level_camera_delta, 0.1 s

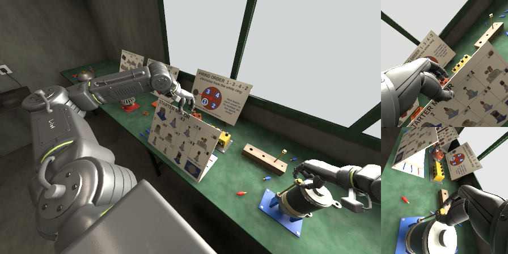R 362 419 171, 1 100 -1, -26 1 97, 9, tips 15 25 104, 13 56 106, 5 35 60, -8 34 54, -18 32 49. L -18 348 454, 0 100 0, -76 0 -65, 33, tips 12 -16 105, 20 -62 105, 5 -63 106, -8 -34 55, -18 -33 50. Base. Camera 665, 0 70 71, 100 0 0

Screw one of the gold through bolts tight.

R502499501501494501501t498499500i500500500m500501501r500500501l500500500 L501500500500500500501t500500500i500500500r500500499l500500500 B500500500
